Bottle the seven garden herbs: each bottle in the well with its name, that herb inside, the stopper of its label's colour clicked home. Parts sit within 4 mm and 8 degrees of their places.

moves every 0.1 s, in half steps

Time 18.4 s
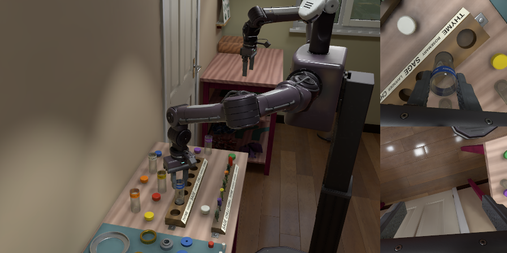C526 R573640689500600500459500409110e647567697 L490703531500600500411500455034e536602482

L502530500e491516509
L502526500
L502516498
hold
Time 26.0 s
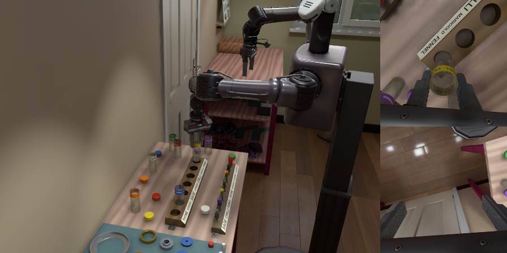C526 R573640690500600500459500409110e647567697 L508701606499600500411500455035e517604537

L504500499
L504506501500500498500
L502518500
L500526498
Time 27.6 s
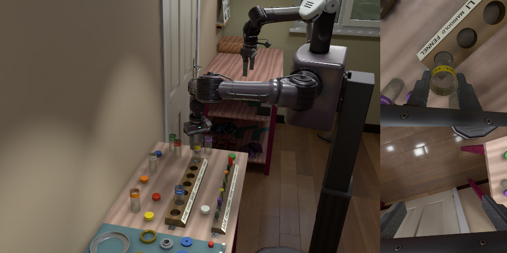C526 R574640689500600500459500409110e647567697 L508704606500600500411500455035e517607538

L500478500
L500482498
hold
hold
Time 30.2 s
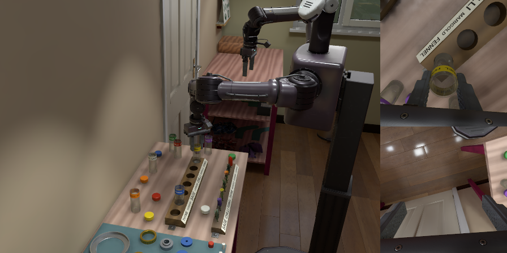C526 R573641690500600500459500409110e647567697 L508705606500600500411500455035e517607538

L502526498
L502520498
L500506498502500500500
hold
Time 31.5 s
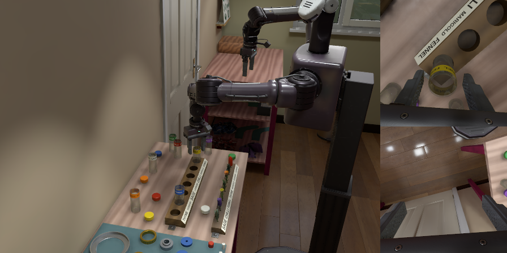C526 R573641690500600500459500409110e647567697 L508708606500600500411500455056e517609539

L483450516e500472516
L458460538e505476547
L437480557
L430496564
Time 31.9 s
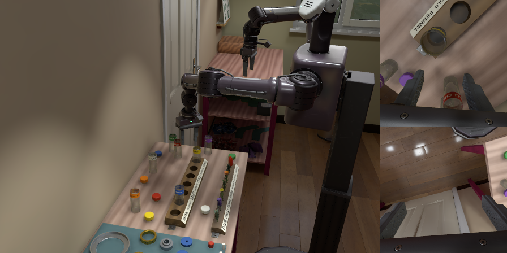C526 R574641689500600500459500409110e647567697 L497701616500600500411500455056e519605548

L432506563
L446510551
L462506535
L482502515
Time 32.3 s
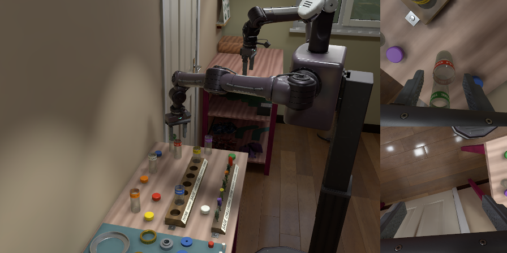C526 R573641690500600500459500409110e647567697 L486703627501600500411500455056e526610568

hold
hold
hold
hold
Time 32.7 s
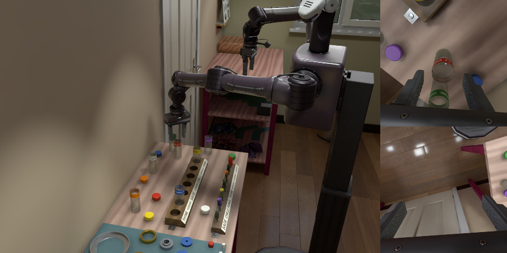C526 R574640689500600500459500409110e647567697 L485703627500600500411500455056e527610569

hold
hold
L505498495
hold
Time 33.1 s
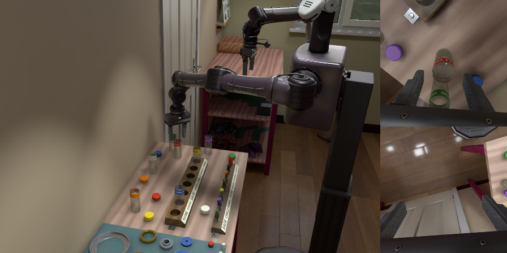C526 R574641690500600500459500409110e647567697 L486703627500600500411500455056e527610569

hold
hold
hold
L505520497
L505538495502502500500
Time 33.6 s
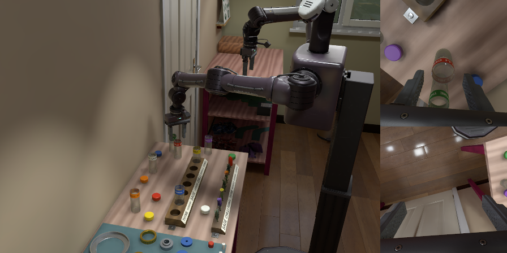C526 R574641690500600500459500409110e647567697 L485703627500600500411500455056e527611570

L505538495
L503528494
L505516497
hold
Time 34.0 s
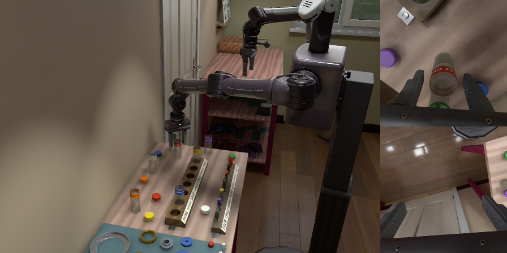C526 R573641690500600500459500409110e647567697 L486711627500600501410500455056e528616571

hold
hold
hold
hold
L503498492
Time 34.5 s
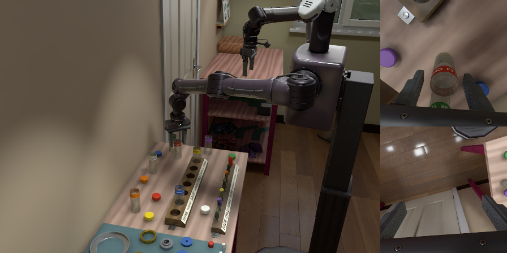C526 R574641690500600500459500409110e647567697 L486711627500600501410500455056e528616571

hold
hold
hold
L503498496500500500460
L503498496500500500460
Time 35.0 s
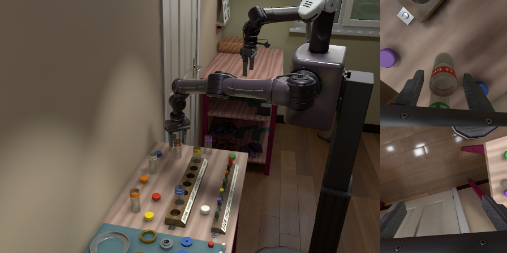C526 R574641690500600500459500409110e647567697 L486711627500600501411500455056e528616570

L505498495500500500460
hold
L503498494500500500460
L503498494500500500490
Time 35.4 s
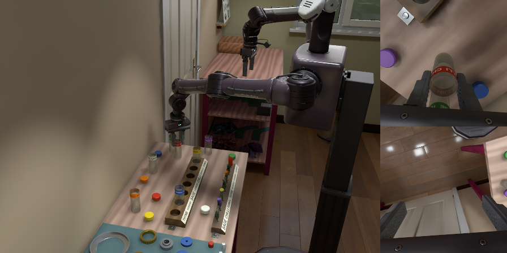C526 R574641690500600500459500409110e647567697 L486711627500600500410500455035e528616571

L507488483500500500490
L514470464500500500490
L519458440e459458419
L524456419
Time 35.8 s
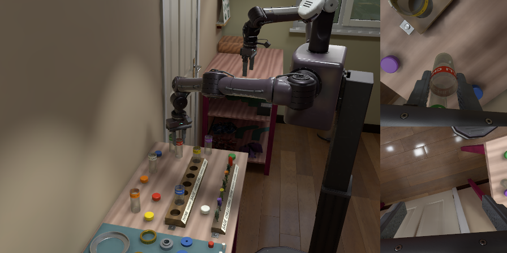C526 R573641690500600500459500409110e647567697 L488706620500600500410500455035e522610559

L528462405
L533472404
L533482404
L533490404
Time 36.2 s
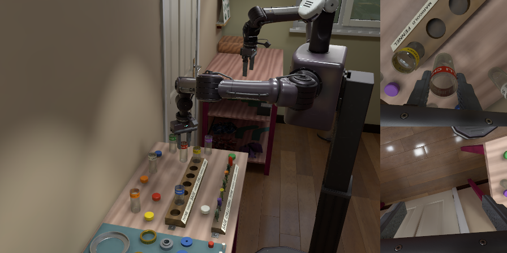C526 R574640689500600500459500409110e647567697 L494700599500600501410500455035e517604533

L530494405e505488412
L528498407
L526502421
L519504438498498500500
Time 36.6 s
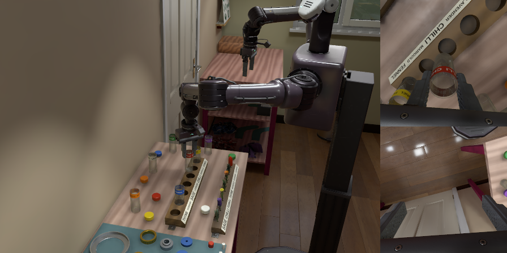C526 R574641689500600500459500409110e647567697 L500699580500600501410500455035e519603514

L512504461
hold
L502500498
hold
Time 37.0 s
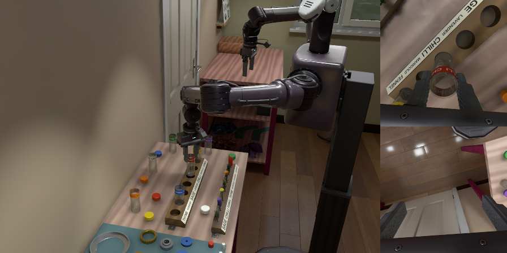C526 R573641689500600500459500409110e647567697 L501700575500600500411500455035e520603510

hold
hold
hold
L500498500
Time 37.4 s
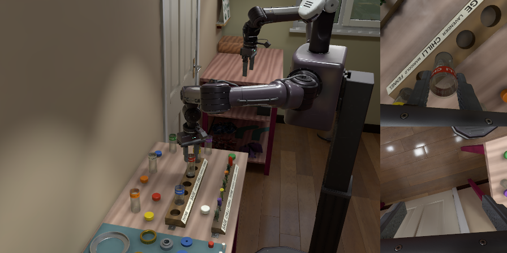C526 R573641690500600500459500409110e647567697 L501700575500600500411500455035e520603510

hold
hold
hold
hold
L502504498
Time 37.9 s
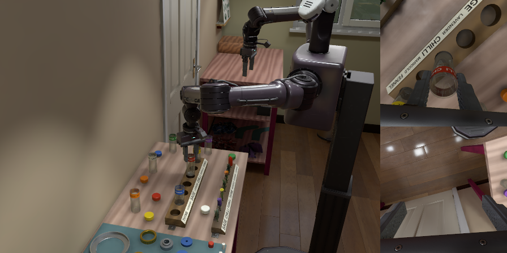C526 R573641690500600500459500409110e647567697 L501700576500600500411500455035e520603510

L502510500502500500500
L502520500
L500528498
L502530498
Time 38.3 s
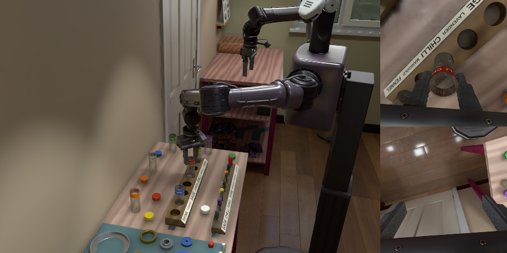C526 R573641689500600500459500409110e647567697 L501704576500600500411500455035e520605510

L502528498
L502516498
hold
L502500498
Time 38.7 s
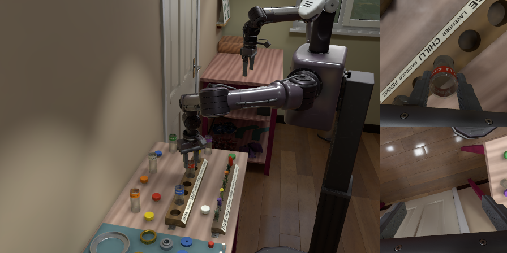C526 R573641690500600500459500409110e647567697 L501708576500600500411500455035e520607511

hold
L502500498500500500521
hold
hold
hold
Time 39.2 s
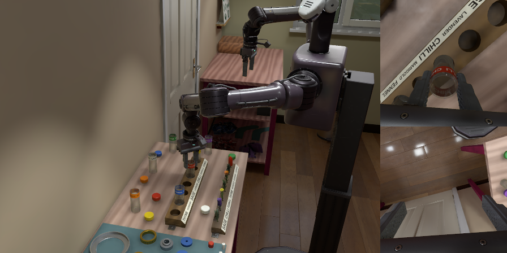C526 R573641690500600500459500409110e647567697 L501708576500600500411500455038e520607511

hold
hold
L502494498
L504468503
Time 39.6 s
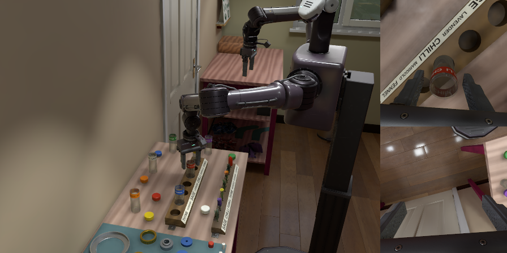C526 R573641690500600500459500409110e647567697 L501709576500600500411500455056e520607511

L506444513e499474508
L519452547e491476535
L532476582e484492568
L536492596e485500589
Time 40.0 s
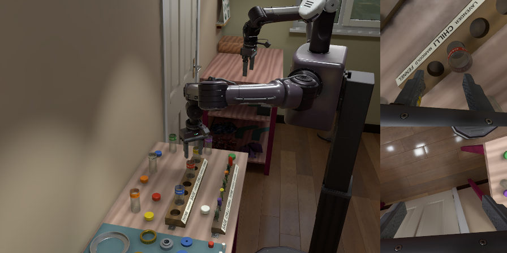C526 R574640689500600500459500409110e647566697 L505699586500600501411500455056e518603518

L538498601e490502594
L538498599500502500500e497492599
L538498597e505490602
L536498594e512502599
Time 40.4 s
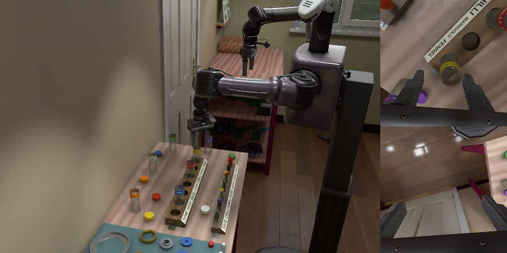C526 R573640690500600500459500409110e647566697 L513699609500600500410500455056e517602540

L536502594e518512596
L534504594e524512595
L535508588
L528510571
